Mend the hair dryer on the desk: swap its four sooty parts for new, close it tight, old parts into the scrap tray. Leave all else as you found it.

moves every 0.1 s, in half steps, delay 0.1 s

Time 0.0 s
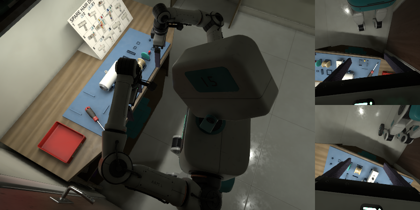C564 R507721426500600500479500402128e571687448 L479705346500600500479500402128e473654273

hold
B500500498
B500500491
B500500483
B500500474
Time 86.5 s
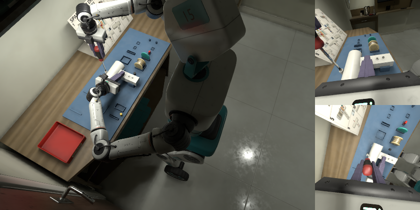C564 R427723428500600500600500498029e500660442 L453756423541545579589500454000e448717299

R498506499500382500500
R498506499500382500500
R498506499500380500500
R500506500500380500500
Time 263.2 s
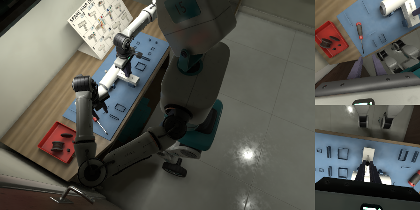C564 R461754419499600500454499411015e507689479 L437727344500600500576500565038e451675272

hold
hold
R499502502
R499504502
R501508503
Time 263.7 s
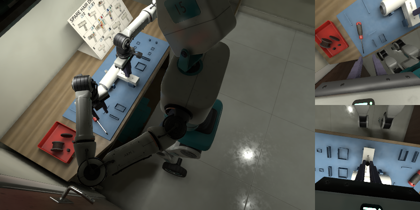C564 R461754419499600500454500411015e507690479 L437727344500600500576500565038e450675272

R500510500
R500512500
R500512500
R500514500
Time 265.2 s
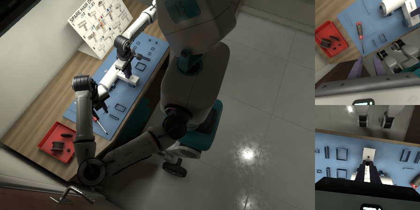C564 R461758419499600500454499411015e507691479 L437727344500600500576500565038e450675272

hold
hold
hold
hold
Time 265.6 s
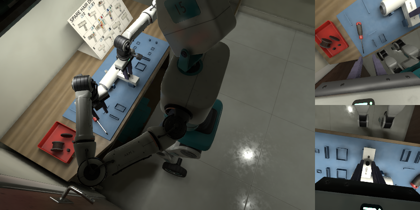C564 R461758419499600500454499411030e507691479 L437727344500600500576500565038e450675272

hold
R501478498
R504452498501500498500
R512424496
R523406491
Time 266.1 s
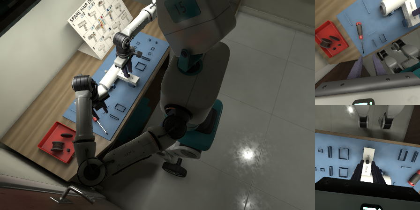C564 R462748419500600500453500411030e507687479 L437727344500600500576500565038e450675272

R539406485
R551418479
R547436481
R533456486
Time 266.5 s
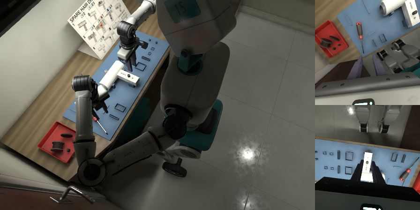C564 R471730415499600500454500411030e508678479 L437727344500600500576500565038e450675272

R519478493
hold
hold
hold
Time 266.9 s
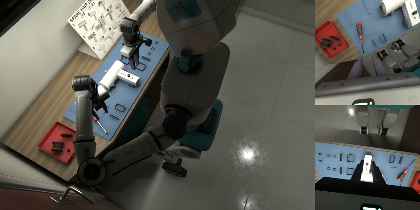C564 R474727414500600500453500411030e508676479 L437727344500600500576500565038e450675272

hold
hold
hold
hold
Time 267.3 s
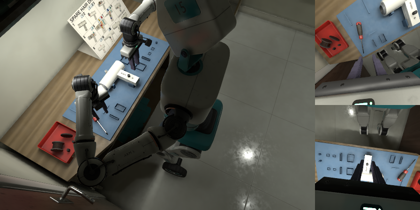C564 R474728414500600500454500411030e508676479 L437727344500600500576500565038e450675272

hold
hold
hold
hold
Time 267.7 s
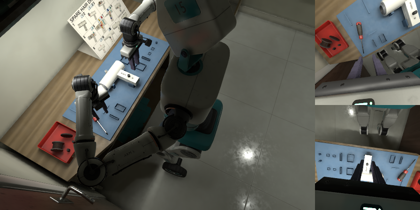C564 R474728414500600500454500411030e508676479 L437727344500600500576500565038e450675272

done
